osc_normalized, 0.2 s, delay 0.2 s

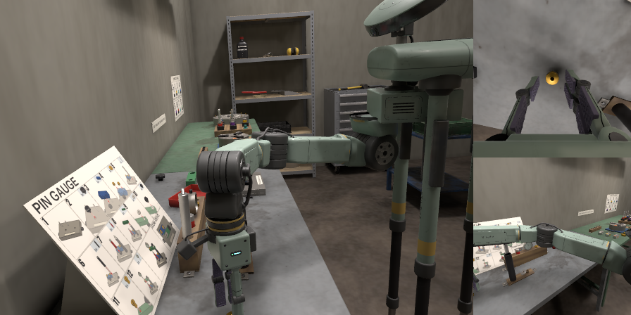R 569 558 38, 0 0 -100, 49 -87 0, 46. Base. Camera 448 1100 446, 17 -95 -25, -99 -16 -7

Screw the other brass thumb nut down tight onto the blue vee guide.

[-0.002, -0.003, -0.022, 0.000, 0.000, 0.000, 0.23, 0.000, 0.000, 0.000]
